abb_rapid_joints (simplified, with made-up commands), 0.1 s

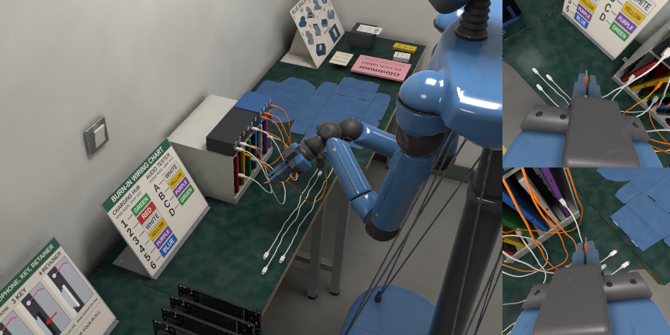R joints -21 -11 125 -35 -78 44, 484 -197 146, 68 -34 -65, -45 -89 0, 8. L joints -36 5 118 -48 -100 54, 501 109 203, 61 46 -64, 60 -80 -1, 8. Torso joints 677. Base. Camera -48 1467 1395, 33 -71 -62, -91 -41 -1
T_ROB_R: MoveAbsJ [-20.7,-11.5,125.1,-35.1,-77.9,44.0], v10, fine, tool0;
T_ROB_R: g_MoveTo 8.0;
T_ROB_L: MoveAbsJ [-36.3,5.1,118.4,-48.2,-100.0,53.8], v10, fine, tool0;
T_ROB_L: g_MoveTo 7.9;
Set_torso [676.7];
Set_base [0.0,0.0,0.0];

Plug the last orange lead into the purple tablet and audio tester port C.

T_ROB_R: MoveAbsJ [-15.4,-13.2,127.8,-26.3,-72.3,32.2], v400, fine, tool0;
T_ROB_R: g_MoveTo 0.5;
T_ROB_L: MoveAbsJ [-39.7,6.6,118.3,-45.9,-98.0,50.5], v300, fine, tool0;
T_ROB_L: g_MoveTo 0.4;
